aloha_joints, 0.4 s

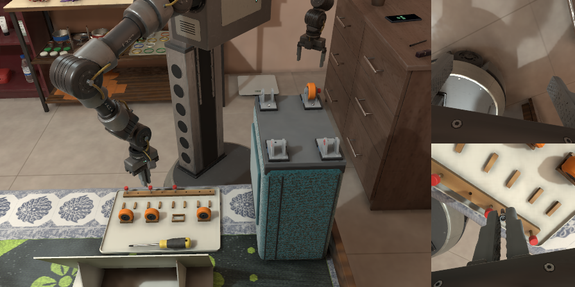R joints 24 79 -116 115 2 -35 -86, 83 -477 583, 0 0 -100, 0 -100 0, 8. L joints 55 96 -123 122 -25 -26 11, 131 525 674, 0 0 -100, 100 4 0, 110. Torso joints 674. Base. Camera 966 -1043 1521, -54 58 -61, 75 67 -4
[0.954, 1.676, -2.141, 2.137, -0.436, -0.456, 0.188, 1.00, 0.419, 1.380, -2.017, 2.002, 0.027, -0.607, -1.509, 0.07, 0.674, 0.000, 0.000, 0.000]

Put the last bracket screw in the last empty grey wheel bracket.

[0.954, 1.676, -2.141, 2.137, -0.437, -0.455, 0.188, 1.00, 0.686, 1.438, -1.842, 2.157, -0.530, -0.632, -1.349, 0.00, 0.674, 0.000, 0.000, -0.001]
